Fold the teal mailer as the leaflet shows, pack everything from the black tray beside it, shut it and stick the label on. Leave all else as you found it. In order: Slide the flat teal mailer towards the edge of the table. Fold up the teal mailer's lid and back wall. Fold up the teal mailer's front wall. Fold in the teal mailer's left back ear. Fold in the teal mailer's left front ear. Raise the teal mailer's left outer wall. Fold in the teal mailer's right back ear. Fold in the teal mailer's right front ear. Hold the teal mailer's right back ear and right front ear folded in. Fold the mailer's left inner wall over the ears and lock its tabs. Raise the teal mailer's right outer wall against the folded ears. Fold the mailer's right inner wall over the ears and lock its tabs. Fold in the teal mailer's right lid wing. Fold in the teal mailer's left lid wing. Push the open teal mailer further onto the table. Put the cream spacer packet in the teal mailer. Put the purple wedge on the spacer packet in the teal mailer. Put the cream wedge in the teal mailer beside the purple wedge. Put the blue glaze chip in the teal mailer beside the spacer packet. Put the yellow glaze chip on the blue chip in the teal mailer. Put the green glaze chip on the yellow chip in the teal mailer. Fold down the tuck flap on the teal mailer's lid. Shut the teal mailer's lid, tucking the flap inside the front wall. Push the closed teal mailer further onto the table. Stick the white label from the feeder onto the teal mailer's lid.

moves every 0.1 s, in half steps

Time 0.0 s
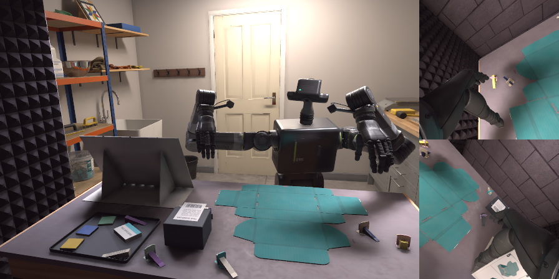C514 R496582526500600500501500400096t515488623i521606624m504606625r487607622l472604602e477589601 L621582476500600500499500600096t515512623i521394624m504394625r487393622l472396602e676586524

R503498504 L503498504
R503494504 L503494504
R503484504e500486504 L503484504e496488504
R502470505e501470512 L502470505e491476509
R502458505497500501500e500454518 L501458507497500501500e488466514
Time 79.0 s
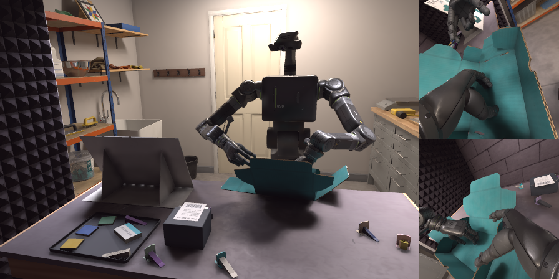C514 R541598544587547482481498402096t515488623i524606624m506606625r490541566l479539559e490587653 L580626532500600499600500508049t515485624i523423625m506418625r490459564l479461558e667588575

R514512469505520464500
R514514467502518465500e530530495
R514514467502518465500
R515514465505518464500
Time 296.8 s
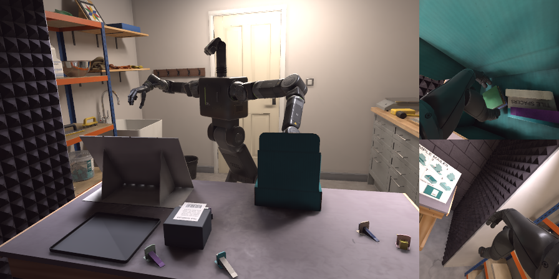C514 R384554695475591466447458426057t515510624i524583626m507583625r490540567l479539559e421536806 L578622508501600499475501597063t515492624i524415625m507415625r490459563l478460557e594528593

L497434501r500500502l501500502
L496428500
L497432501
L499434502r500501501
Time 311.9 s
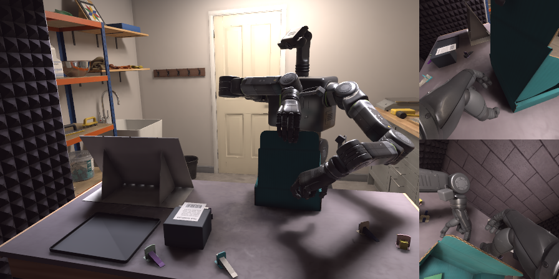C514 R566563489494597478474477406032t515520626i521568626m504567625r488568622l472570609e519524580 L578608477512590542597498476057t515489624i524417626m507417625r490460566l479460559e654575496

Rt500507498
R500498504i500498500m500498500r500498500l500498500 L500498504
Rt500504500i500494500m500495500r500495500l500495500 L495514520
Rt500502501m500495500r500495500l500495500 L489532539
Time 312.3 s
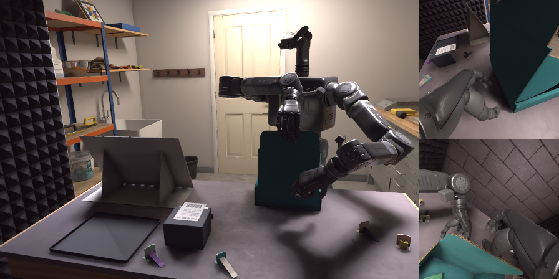C514 R566563489494597478474477406022t515529623i521567626m504566626r488567622l472569609e519525580 L577609477512590542597498476057t515489624i524417626m507417625r490460566l479460559e654576496

Rt500502501i500494500m500494500r500495500l500494500 L493532550
Rt500503501i500494500m500494500r500495500l500494500 L501516547
Rt500504500i500494500m500494500r500495500l500494500 L504502531
Rt500505500i500494500m500494500r500495500l501494500
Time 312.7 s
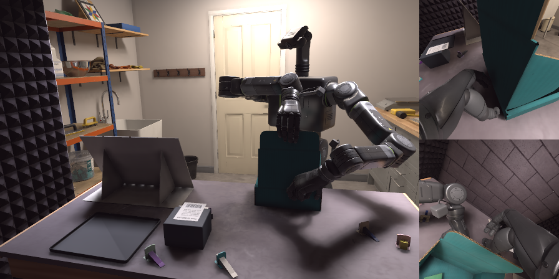C514 R566563489494597478474477406010t515533625i521558626m504558626r488560622l472561609e519525580 L577614486513590542597498476057t515489624i524417626m507417625r490460566l479460559e658579499

Rt500506500i500493500m500494500r500495500l501494500
Rt500505500m500494500r500495500l500494500
R501500512489500504500t500505500i500496499r500495500
R504500522477500506500i500497499m500499500r500496500
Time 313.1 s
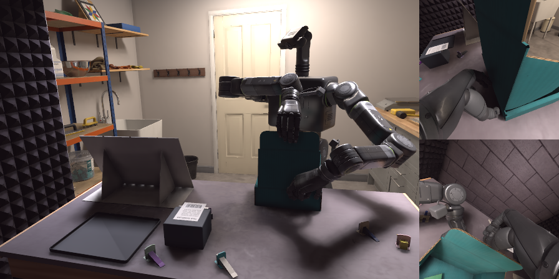C514 R566563489493597476474475407000t515539625i521551626m504551626r488554622l472554609e518525580 L577614486512590542597498476057t515489624i524417626m507417625r490460566l479460559e658579499

R507502530469500509500t501507498i500496498m500498499
R509502531467500508500t501511496i499493497m500497498
R508504529469500509500t502514495i499492497m500496498
R508506529469500509500t501504498i499496498m500499499e489542504
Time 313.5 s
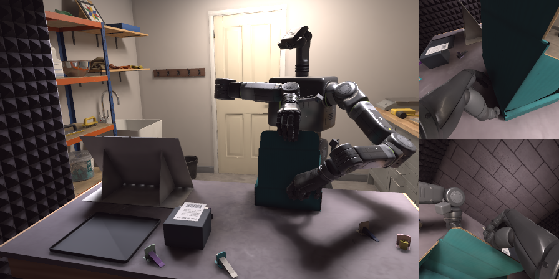C514 R567563493488589456476455414000t515543624i521551626m504550625r488551622l472553609e514527583 L577614486512590542597498476057t515489624i524417626m507417625r490460566l479460559e658579499

R508506529468500511500t501502499i499497499e489548504
R507508526466500510500t501501499i500497499 L501498503e504494497
R505510525466500510500m500499500
R504514522467500508500
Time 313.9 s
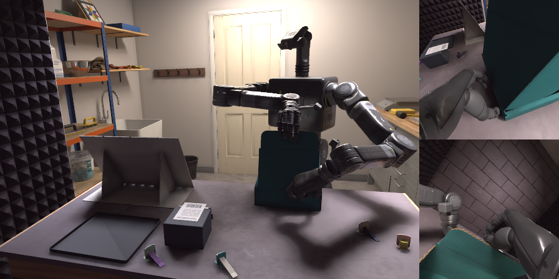C514 R568563498483576438479435426000t514542624i522552626m504550625r488551622l472553609e512535584 L577614486512590542597498476057t515489624i524417626m507417625r490460566l479460559e658578498

R504522520468500511500
R504528515468502511500
R501534512468502511500
R501540507465500512500
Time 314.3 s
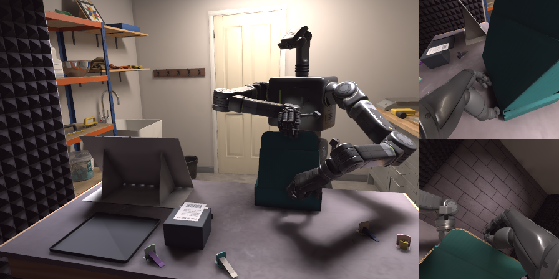C514 R570563502479561423483421442000t514544623i522552626m504550625r488551622l472553609e512540584 L577614486512590542597498477057t515489624i522417625m507417625r490460566l479460559e658578498

R498546504465500512500t501500500e508572502
R496554500464502513500e513580502
R496546498461504512500e516584504
R499530506461502512500e517574506 Li502500500
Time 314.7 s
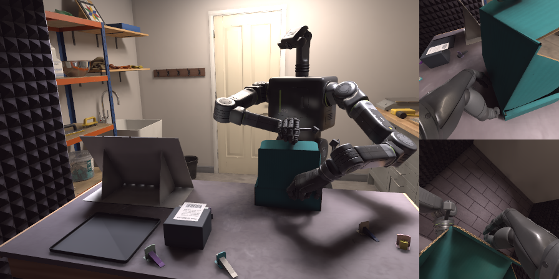C514 R570569503476542412489409460000t514543624i522552626m504550625r488551622l472553609e513553584 L577614486512590542597498476057t515489624i524417625m507417625r490460566l479460559e658578498

R503530513462502510500e514576512
R500532513463502511500e517578515
R501536512465502512500e520578519
R500540509465500512500e524574519
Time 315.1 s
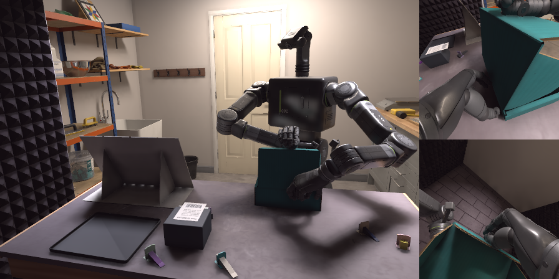C514 R571574505474519405494402482000t514544623i522552626m504550625r488551622l472553609e516567587 L577614486512590542597498476057t515489624i524417625m507417625r490460566l479460559e658578498

R499532506476500508500t501501499e520552514
R499522502t501505497i499492497m501496498
Rt501508496i498488495m501494497
Rt501507496
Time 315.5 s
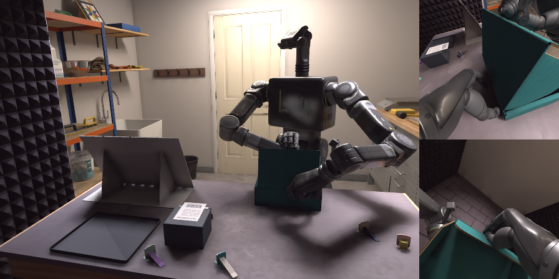C514 R571577506474507404497400494000t515549621i522554626m504551626r488551622l472553609e518573589 L577614486512590542597498476057t515489624i524417625m507417625r490460566l479460559e658578498

Rt501506497i499489496
Rt499489502i499489496
Rt499488502
Rt498485503i497489496
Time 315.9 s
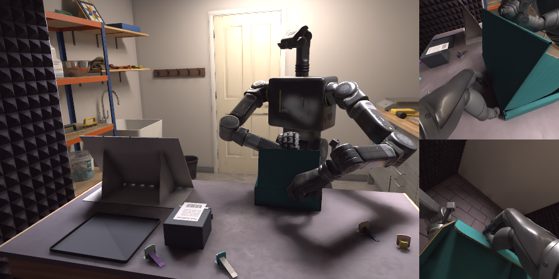C514 R571576506474507404497400494000t514547620i523551626m504550625r488551622l472553609e518573589 L577614486512590542597498476057t515489624i524417625m507417625r490460566l479460559e658578498

Rt496481505m500496498
Rt497482505
Rt498482505
Rt498482504i499494497
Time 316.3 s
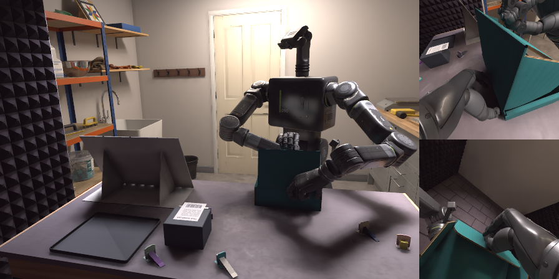C514 R571577505474507404498400493000t513539622i521547624m504547624r488551622l472553609e518574589 L577614486512590542597498476057t515489624i524417625m507417625r490460566l479460559e658578498

Rt498481504
hold
Rt499481502
Rt499481502
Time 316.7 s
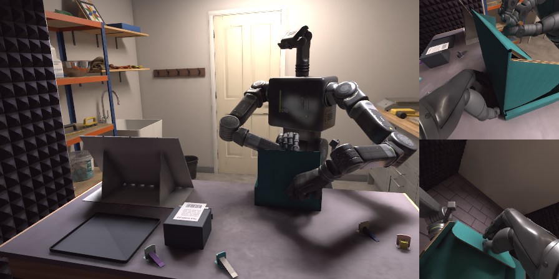C514 R571577505474507404498400493001t512528625i520542622m504546623r488551622l472553609e518574589 L577614486512590542597498476057t515489624i524417625m507417625r490460566l479460559e658578498

Rt499481501
Rt499481500
Rt498481499 Li500499500
Rt498481498
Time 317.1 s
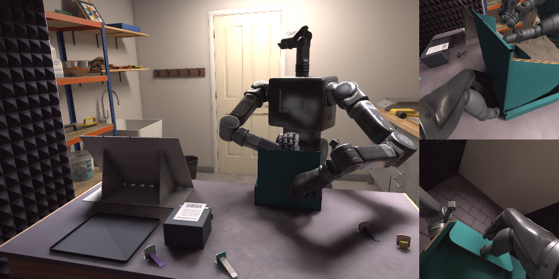C514 R571577505474507404498400493019t510510627i520542622m504546623r488551622l472553609e518574589 L577614486512590542597498476057t515489624i524417625m507417625r490460566l479460559e658578498

R497504501t497481497
R498516504504502500500t497482495e503522513
R498530504507500499500t496482494e505536521 Li501499500
R499536502510500498500t497490496i500498499
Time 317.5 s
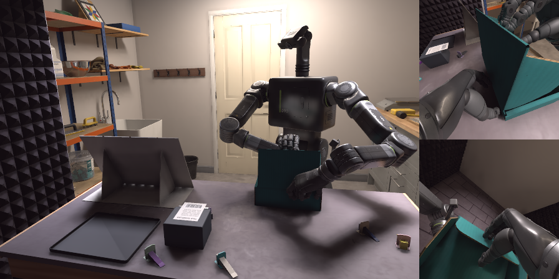C514 R571580506473510404497400491043t507488622i521543622m504548624r488551622l472553609e518577591 L577614486512590542597498476057t515489624i523417625m507417625r490460566l479460559e658578498

R498534499508500497500t498500500m501496498
R498522499505500498500t499506502
Rt500506502i499500500m500498499
hold
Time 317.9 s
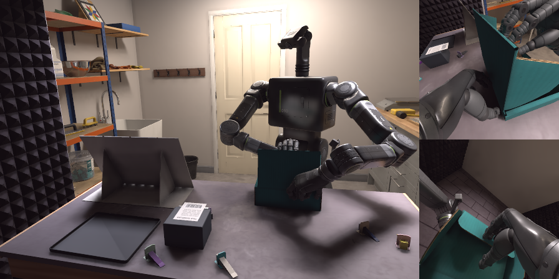C514 R571585505473514405496401487040t505489622i520541621m505547624r488551622l472553609e519580593 L577614486512590542597498476057t515489624i524417625m507417625r490460566l479460559e658578498

hold
Rt500501500
Rt502500501i501509504m500506502r499508502l498507502
Rt506499501i502530508m498531506r498530505l496525502
Rt509498500i502552505m498548504r499544502l499541497
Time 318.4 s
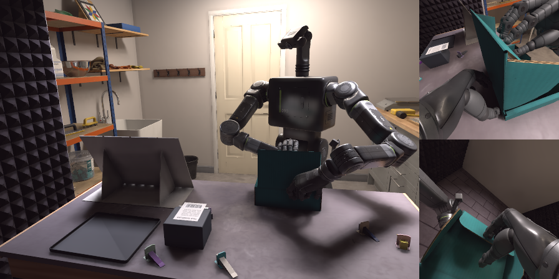C514 R571585505473514405496401486049t507490623i520552626m504556626r486561625l470562612e519580593 L577614486512590542597498476057t515489624i524417625m507417625r490460566l479460559e658578498

Rt508498500i501548500m499546500r500542498l502541492
Ri500538494m502528497r502527496
Ri499523493r501515496l502512494
R501496503i499510497m501507498l501505497
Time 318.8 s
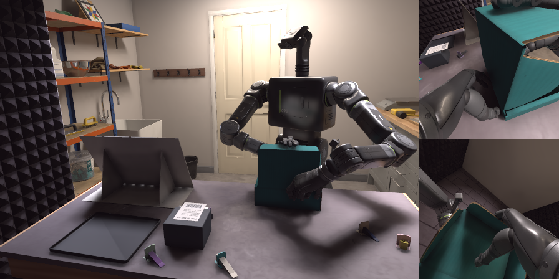C514 R570585505473514405496401486096t515488623i521606624m504601627r487604623l471602603e519580593 L577614486512590542597498476057t515489624i524417625m507417625r490460566l479460559e658578498

Ri500501500r500503499
Ri500496502
hold
Ri500497501
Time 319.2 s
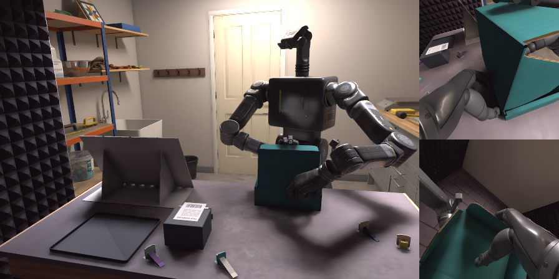C514 R570585505473514405496401487096t515488623i521606624m504606625r487607622l472605602e519580593 L577614486512590542597498476058t515489624i524417625m507417625r490460566l479460559e658578498

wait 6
Li500500501
Ri501501500
hold
hold
Li500500499
hold
Ri499499500
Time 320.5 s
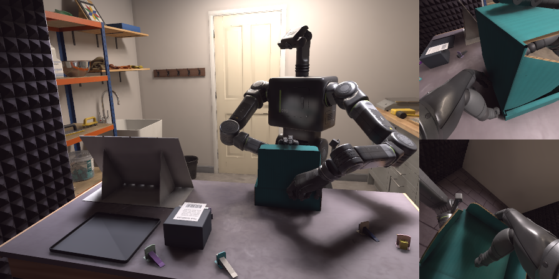C514 R570585505473514405496401487096t515488623i522606624m504606625r487607622l472605602e519580593 L577614486512590542597498476057t515489624i524417625m507417625r490460566l479460559e658578498

hold
R502492505505500498500
R504476515521500495500i500501500
R504462520534500490500
